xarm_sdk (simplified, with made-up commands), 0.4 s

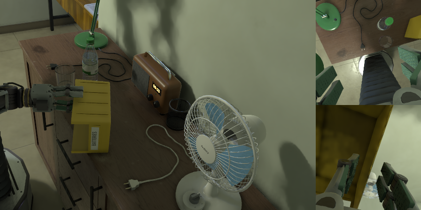R 426 -399 150, 90 -43 0, 0 1 100, 47. L 508 -24 423, 0 0 -100, 0 -100 0, 112. Camera 75 -1289 904, 48 62 -62, 84 -53 12
right.set_servo_cartesian([425.8, -399.1, 150.4, 89.7, 0.3, 64.6])
right.set_gripper_position(356)
left.set_servo_cartesian([507.9, -24.3, 423.0, -179.9, 0.1, 0.0])
left.set_gripper_position(850)

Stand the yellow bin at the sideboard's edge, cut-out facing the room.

right.set_servo_cartesian([426.4, -399.2, 150.7, 89.8, 0.4, 64.7])
right.set_gripper_position(52)
left.set_servo_cartesian([507.8, -24.3, 423.2, -179.9, 0.1, 0.1])
